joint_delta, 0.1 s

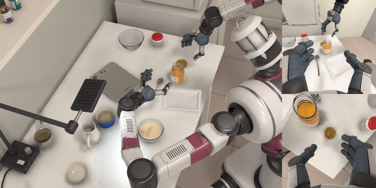R joints 159 16 53 97 117 44 -111, 690 -5 112, 26 27 -93, 96 -10 25, 67, tips 0 -43 145, 23 42 147, 0 42 147, -23 42 147. L joints 129 94 79 119 -17 -43 5, 575 265 176, 37 -90 -22, -93 -37 -5, 84, tips 0 52 145, 23 -50 147, 0 -50 147, -23 -50 147. Torso joints 43. Camera -317 821 1379, 56 -29 -77, -53 -84 -7

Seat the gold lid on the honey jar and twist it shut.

R435420544332563663345502t500499500i500501500m500501500r500501500 L468399491457511527479501t500500500i500500500m500500500r500500500 T502
